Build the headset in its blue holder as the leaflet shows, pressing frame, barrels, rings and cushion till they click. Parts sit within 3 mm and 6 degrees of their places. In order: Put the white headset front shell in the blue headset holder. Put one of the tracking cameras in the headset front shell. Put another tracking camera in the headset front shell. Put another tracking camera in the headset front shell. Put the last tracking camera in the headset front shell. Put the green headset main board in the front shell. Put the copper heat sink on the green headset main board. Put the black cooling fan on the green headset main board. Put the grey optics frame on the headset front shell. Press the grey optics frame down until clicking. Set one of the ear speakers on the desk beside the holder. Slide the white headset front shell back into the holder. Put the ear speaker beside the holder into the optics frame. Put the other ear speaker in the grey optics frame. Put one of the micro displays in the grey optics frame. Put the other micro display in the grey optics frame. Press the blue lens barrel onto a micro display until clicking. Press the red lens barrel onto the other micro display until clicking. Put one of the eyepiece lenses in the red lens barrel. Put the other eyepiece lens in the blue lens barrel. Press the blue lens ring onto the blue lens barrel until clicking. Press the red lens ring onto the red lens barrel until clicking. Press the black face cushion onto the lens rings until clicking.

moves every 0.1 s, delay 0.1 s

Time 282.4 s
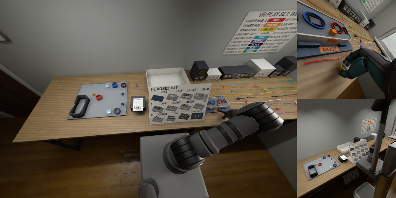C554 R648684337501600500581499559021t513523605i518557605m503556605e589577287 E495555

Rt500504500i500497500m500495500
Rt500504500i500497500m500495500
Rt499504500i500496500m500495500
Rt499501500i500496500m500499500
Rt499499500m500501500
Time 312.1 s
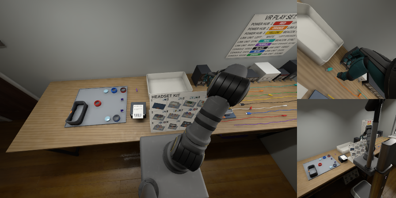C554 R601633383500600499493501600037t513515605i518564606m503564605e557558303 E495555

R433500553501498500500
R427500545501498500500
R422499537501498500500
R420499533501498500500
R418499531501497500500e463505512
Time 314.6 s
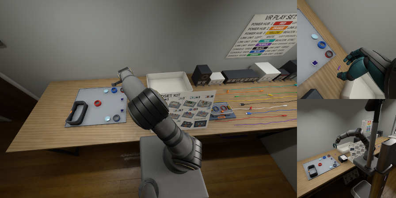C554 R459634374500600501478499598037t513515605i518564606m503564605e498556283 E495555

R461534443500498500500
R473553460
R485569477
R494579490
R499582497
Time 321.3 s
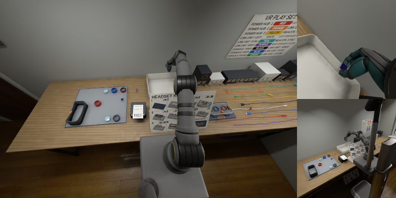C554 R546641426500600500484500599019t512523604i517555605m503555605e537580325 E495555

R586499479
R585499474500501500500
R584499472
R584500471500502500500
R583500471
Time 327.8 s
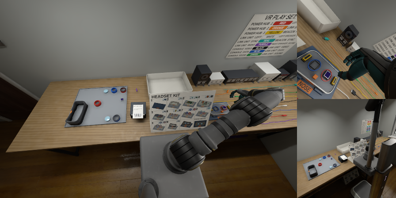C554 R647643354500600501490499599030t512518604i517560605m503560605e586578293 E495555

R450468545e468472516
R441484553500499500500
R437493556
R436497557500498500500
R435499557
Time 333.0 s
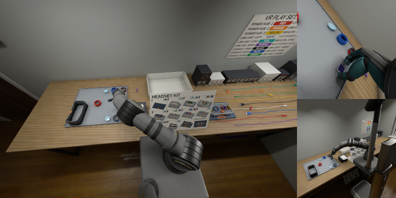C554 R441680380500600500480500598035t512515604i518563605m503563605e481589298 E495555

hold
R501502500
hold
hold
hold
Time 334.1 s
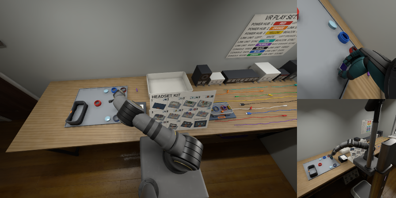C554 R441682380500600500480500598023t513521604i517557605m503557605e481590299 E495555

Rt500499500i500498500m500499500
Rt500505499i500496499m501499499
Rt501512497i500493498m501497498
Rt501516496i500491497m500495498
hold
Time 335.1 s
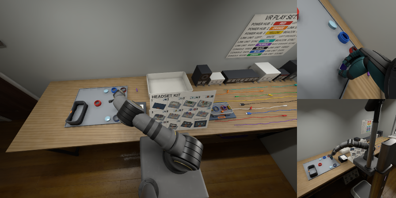C554 R441682380500600500480500598019t513522604i518554605m503554605e481590299 E495555

hold
R501493500
R501482500
R501460500
R501438500
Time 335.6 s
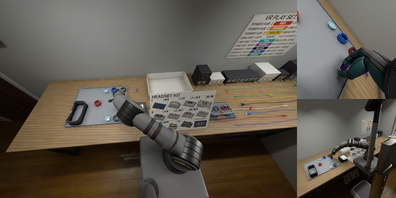C554 R441679380499600500480500598019t513522604i518554605m503554605e481589298 E495555

R501421500
R501414500
R502411500
R504411501
R514416508
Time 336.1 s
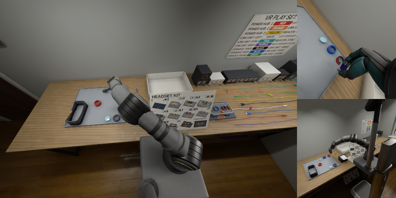C554 R441649380499600500480500598019t513522604i518554605m503554605e487573294 E495555

R527426518500501499500
R545447530
R558469540e525488517
R568486547500501500500
R573494550500501500500
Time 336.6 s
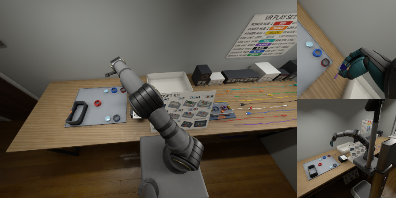C554 R455627389500600500481500598019t513522604i518554605m503554605e497563295 E495555

R575497551
R576498550500502500500
R578500545
R581500540m500496499
R584499531501501500500
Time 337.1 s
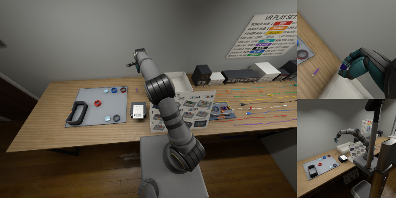C554 R483626408500600500482500598019t513522604i518554605m503554605e508564307 E495555

R587499522
R589499516501502500500
R590499512
R590500511
R590500509500501500500
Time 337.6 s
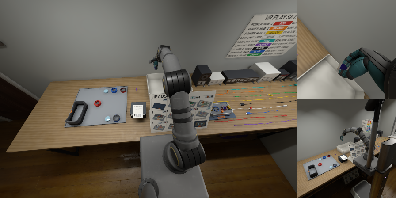C554 R517626416500600500484500599019t513522604i518554605m503554605e523564313 E495555

R590500505500501500500
R589500500
R588500490500502500500e536501499
R586500480e534496493
R585500471e533493488
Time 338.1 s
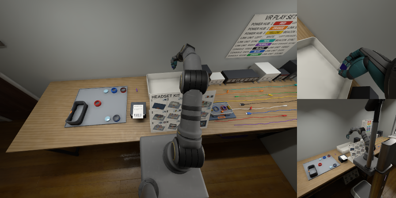C554 R551626416500600500485500599019t513522604i518554605m503554605e539565316 E495555

R583499467500501500500
R583500464
R582500463500501500500
R580500460
R578500456500502500500
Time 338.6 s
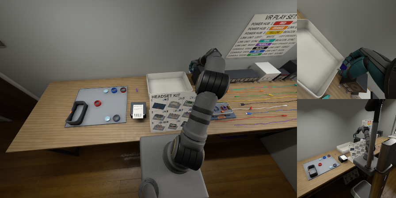C554 R583626403500600501487499599019t513522604i518554605m503554605e552563311 E495555

R572502449
R566503442499502500500
R560504436
R557504432
R554505430500501500500
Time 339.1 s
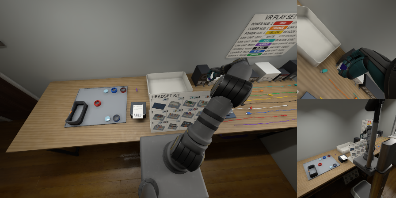C554 R610627382500600500489500599019t513522604i518554605m503554605e562561303 E495555

R553507429
R549517433500501500500
R544532440499501500500
R532552457
R519570474
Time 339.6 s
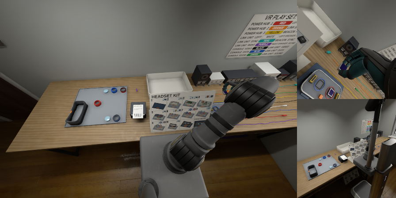C554 R629634356500600501490499599019t513522604i518554605m503554605e570560293 E495555

R508581488e525529509
R503584496
R500574498
R499558500
R499539500
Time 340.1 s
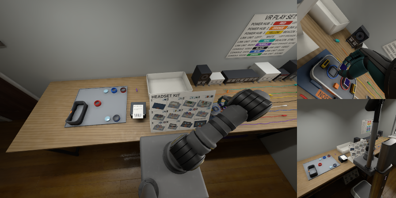C554 R633663351499600500490500600019t513522604i518554605m503554605e580571295 E495555

R499523500
R500512500
hold
hold
hold
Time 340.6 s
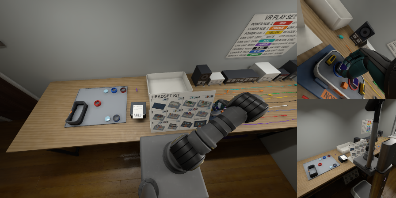C554 R632671351500600500490500600019t513522604i518554605m503554605e584576296 E495555

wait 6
R498500500500498500500
R498500500500497500500
R499501500
R500501501
R500502501
R500502502
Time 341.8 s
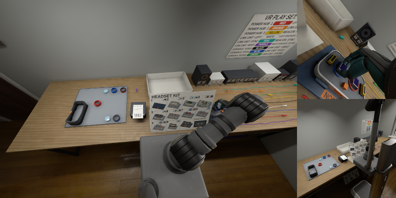C554 R632672351500600500488500599019t513522604i518554605m503554605e584577296 E495555

R500502502
hold
R500502501
R500502500
R499504500
hold
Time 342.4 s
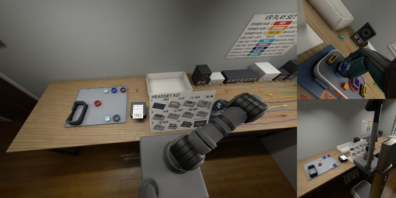C554 R632672351500600500488500599019t513522604i518554605m503554605e584578297 E495555

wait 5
Rt501508498i500496499m500498499
R500500500t501500500i500499500m500499500
R500499500t500499500i500501500m500501500
Rt500498500i500501500m500502500
R500498501t500498500i500502500m500503500
R500496501t500498500i500503500m500503500
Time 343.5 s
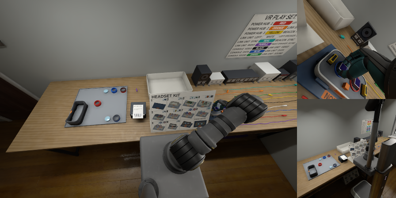C554 R632673351500600500488500599023t513520604i518556605m503556605e584578296 E495555

R500494501t500497500i500503500m500503500
R500488500t500499500i500503500m500503500
R499468500
R499445500i500502500
R499427500
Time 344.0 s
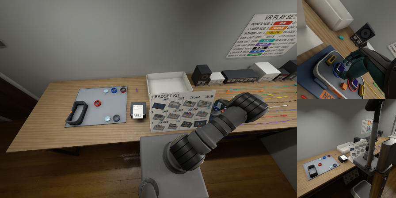C554 R632669351500600500488500599029t513518604i518559605m503560606e583576296 E495555

R498419501
R490420509
R480427519500499500500
R465447534
R452467547500498500500
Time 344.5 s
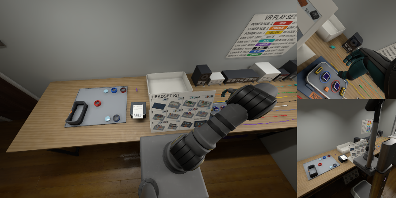C554 R630641353500600500488500599030t513518604i518561605m503560606e574563293 E495555

R443485555500497501500
R439493559500497501500
R438497559500497500500
R436499558500497500500
R432500554500497500500
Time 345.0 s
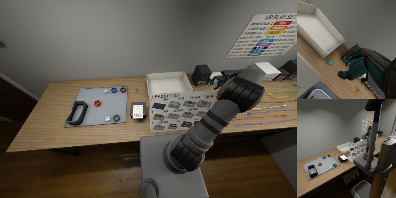C554 R610632373500600500484500599030t513518604i518561605m503560606e564558298 E495555

R428500549501497500500
R425499543501497500500
R422499538501497500500
R421500534500497500500
R420500533500497500500
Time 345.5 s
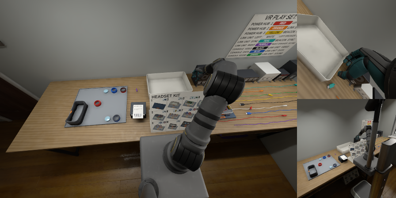C554 R583632393500600500480500598030t513518604i518561605m503560606e554558304 E495555

R419500531500497500500
R418499529500497500500e466503513
R417499523501497500500e464502510
R415500516501497500500
R415499510501497500500
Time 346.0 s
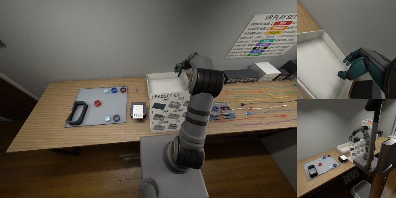C554 R551632405500600500477500597030t513518604i518561605m503560606e542559309 E495555

R414499505500497500500
R414499502500497501500
R413500501500497501500
R414500499500497500500
R414500496500497500500
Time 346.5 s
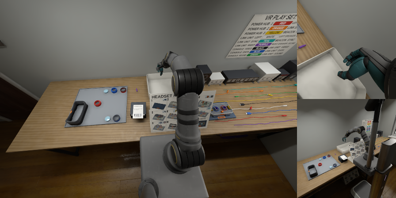C554 R518632408500600500473500596030t513518604i518561605m503560606e528559309 E495555

R415501490500497500500
R416502484
R417503478501497500500
R419504473
R420504470500497500500
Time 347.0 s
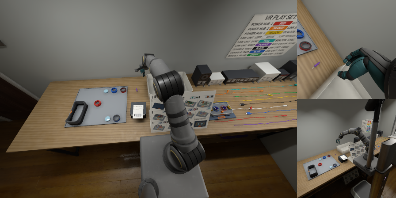C554 R485633404500600500469500595030t513518604i518561605m503560606e513562307 E495555

R421505469500497500500
R421507469500497501500
R424514470500497501500
R437532475
R453552481
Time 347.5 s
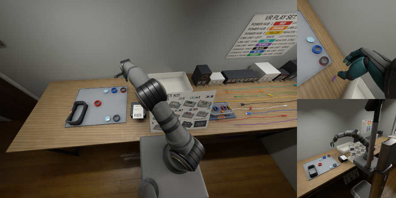C554 R454636393500600500466500594030t513518604i518561605m503560606e499566302 E495555

R473569489
R487574494
R496557497
hold
R501514500
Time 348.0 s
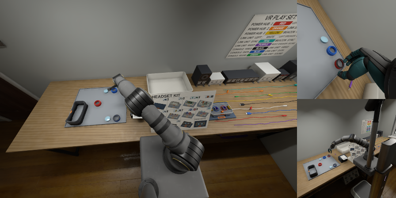C554 R442659388500600500465500594030t513518604i518561605m503560606e490578303 E495555

hold
hold
hold
R501499500
B506507500
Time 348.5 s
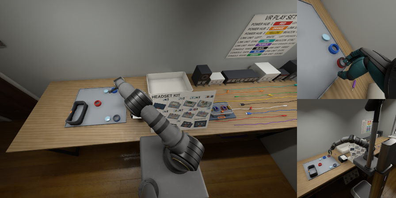C554 R442663388500600500465500594030t513518604i518561605m503560606e489580304 E495555

B517518500
B528528500
B534535500
B535537500
B531533501
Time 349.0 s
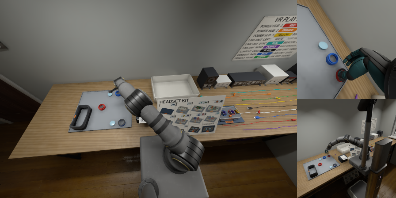C554 R442663388500600500465500594030t513518604i518561605m503560606e491580302 E495555

B524525501
B513513500
hold
hold
hold
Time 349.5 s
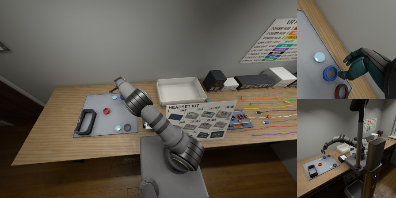C554 R442662388500600500465500594030t513518604i518561605m503560606e489580304 E495555

hold
hold
hold
R501516500t500496500i500503500m500504500
R501531500t500491500i500509500m500509500
R501538500t500486500i500514500m500514500
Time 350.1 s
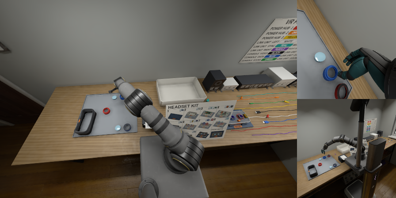C554 R442663388500600500465500594031t513517604i518561605m503561606e489580304 E495555

R501533500t500485500i500515500m500515500
R501522500
R501514500
hold
hold
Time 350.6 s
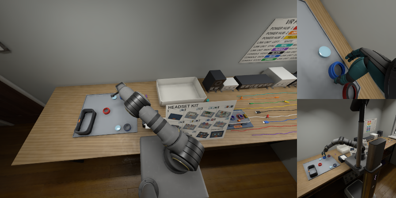C554 R442675388500600500465500594066t513500605i518579606m503579606e488587306 E495555

hold
hold
hold
R501506500
R501512499
R501517499
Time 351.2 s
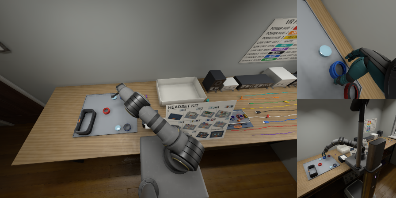C554 R442677388500600500465500594067t513500604i518579606m503579606e487588306 E495555

R501518499
R501513500
hold
hold
hold
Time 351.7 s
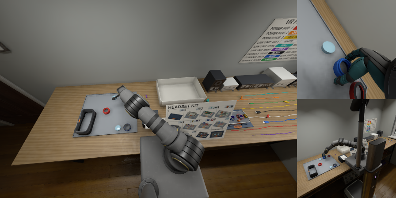C554 R442682388500600500465500594067t513500604i518579606m503579606e487592307 E495555

hold
Rt500503500i500498500m500498500
Rt500505500i500496500m500495500
Rt500505500
Rt500505500i500496500m500495500
Rt500505500i500496500m500495500
Rt500505500i500496500m500495500
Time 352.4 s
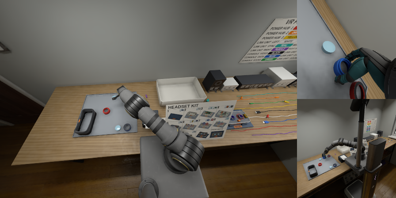C554 R442682388500600500465500594057t513505604i518575606m503574606e487592307 E495555

Rt500505500i500496500m500495500
Rt499500500i500496500m500500499
Rt500503500i500499500m500499499
Rt500511499i500495499m500496499
Rt501519498i499491499m500494499
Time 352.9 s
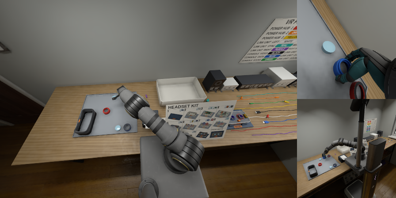C554 R442682388500600500465500594051t513507604i518571606m503571605e487592307 E495555

Rt501520497i499489499m500493499
Rt501521497i499487499m501491499
hold
Rt501520497
Ri500487499
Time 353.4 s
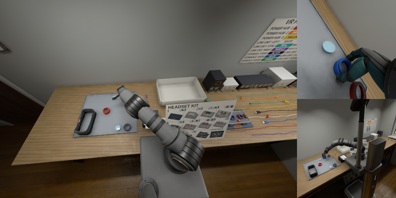C554 R442682388500600500465500594048t513509604i518570605m503570605e487592307 E495555

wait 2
R501493500
R501483500
R501460500
R501438500
R501422500
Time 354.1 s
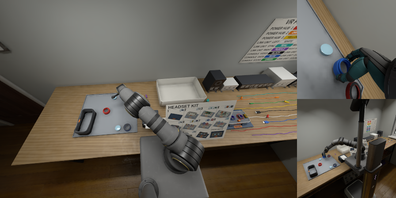C554 R442676388500600500465500594048t513509604i518570605m504570605e487589307 E495555

R501415500
R502413500
R503412500
R510414503
R520419507
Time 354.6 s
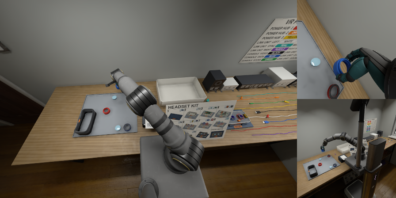C554 R442643388500600500465500594048t513509604i518570605m504570605e493572301 E495555

R540438516500501500500
R559460523500502500500
R572479529500503500500
R579491532
R581496533499503500500
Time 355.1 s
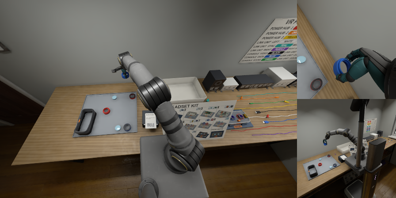C554 R460624395500600500467499594048t513509604i518570605m504570605e503562301 E495555

R583499533
R583499532500503500500
R584500531500503500500
R585500526500503500500t502521497m500492499e531501514
R587500520500503500500
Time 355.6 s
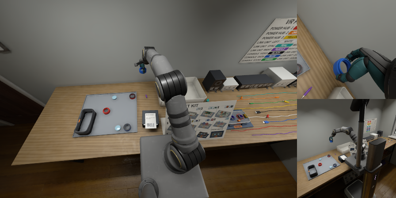C554 R492623407499600500470500595048t513509604i518570605m504570605e516560307 E495555

R588500511
R589500504500503499500
R589499499
R588500497500503500500
R589500496500503500500
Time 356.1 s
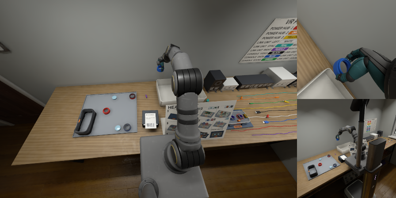C554 R526624410500600500473500596048t514509604i518570605m503569605e529559310 E495555

R588500495500503500500
R588500493500503500500
R587500489500503500500
R586500482500503500500
R584500475
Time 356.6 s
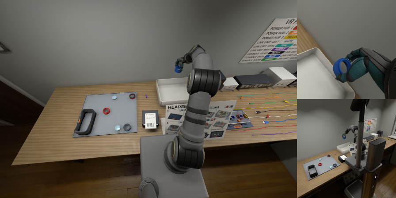C554 R559624407500600500477500597048t514509604i518570605m503569605e543560310 E495555

R582500468500503500500
R581500463
R579500461500503500500e527502489
R578500460500503500500
R578500459500503500500
